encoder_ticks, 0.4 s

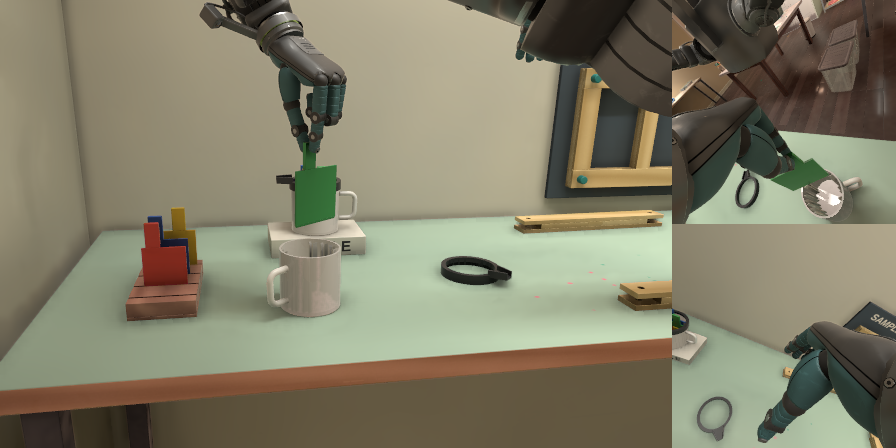R joints 113 11 -87 93 -105 91 -87, 517 83 355, 3 11 -99, 99 -17 2, 96, tips 15 -12 123, 21 106 124, 4 106 125, -13 107 122. L joints -46 122 33 79 145 -106 -130, 442 433 237, -5 -3 -100, 75 66 -5, 0, tips 15 -37 125, 16 -54 126, 6 -45 64, -11 -42 57. Torso joints 412. Base. Camera -277 531 338, 94 -17 -28, -18 -98 1
3336,2170,1053,3102,853,3085,1060,96,15,-12,123,21,106,124,4,106,125,-13,107,122,1528,3437,2428,2950,3697,846,574,0,15,-37,125,16,-54,126,6,-45,64,-11,-42,57,412,0,0,2048

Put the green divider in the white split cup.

3336,2170,1053,3102,853,3085,1060,96,15,-12,123,21,106,124,4,106,125,-13,107,122,1489,3422,2423,2957,3684,888,551,0,17,-46,122,18,-44,123,6,-45,64,-11,-42,57,412,0,0,2048
